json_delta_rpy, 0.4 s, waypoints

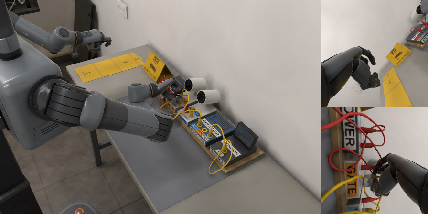R 653 -141 80, 47 -75 -47, 87 31 38, 1, tips 15 33 108, 25 55 109, 6 45 63, -14 43 56. L 544 282 196, 56 14 -82, -80 34 -49, 12, tips 18 -26 107, 26 -66 109, 6 -44 75, -13 -41 66. Base. Camera -178 -808 927, 54 53 -65, 70 -71 1

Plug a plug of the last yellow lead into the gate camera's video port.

{"right": {"position": {"x": -12.4, "y": -2.6, "z": -5.0}, "rotation": {"roll": -0.1, "pitch": -0.1, "yaw": 0.0}, "grip": 0.00, "thumb": {"thumb_x": 2.5, "thumb_y": 7.8, "thumb_z": -3.0}, "index": {"index_x": -0.5, "index_y": -8.0, "index_z": -4.5}, "middle": {"middle_x": 0.0, "middle_y": -0.9, "middle_z": -0.4}, "ring": {"ring_x": 0.2, "ring_y": 0.1, "ring_z": 0.0}}, "left": {"rotation": {"roll": 0.2, "pitch": -0.1, "yaw": -0.2}, "grip": 0.14, "thumb": {"thumb_x": 0.0, "thumb_y": 0.1, "thumb_z": 0.0}, "index": {"index_x": 0.1, "index_y": -1.2, "index_z": 0.1}, "middle": {"middle_x": 0.0, "middle_y": 0.2, "middle_z": 0.5}, "ring": {"ring_x": -0.3, "ring_y": 0.2, "ring_z": -0.2}}}
